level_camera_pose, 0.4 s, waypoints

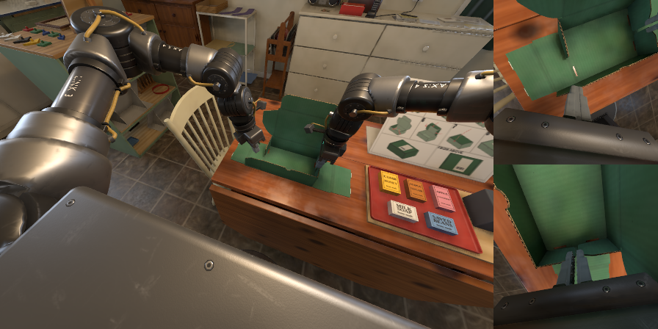R 277 505 366, 0 100 0, 36 0 93, 6. L 34 456 397, 30 95 4, 54 -13 -83, 0. Base. Head 20 55. Camera 1317, 0 81 58, 100 0 0
R569626342500600500536500593006 L509614349530595504554487417000 B500500500 E500500

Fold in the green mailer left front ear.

R570629342500600500537500593009 L498628343525596493553480417000
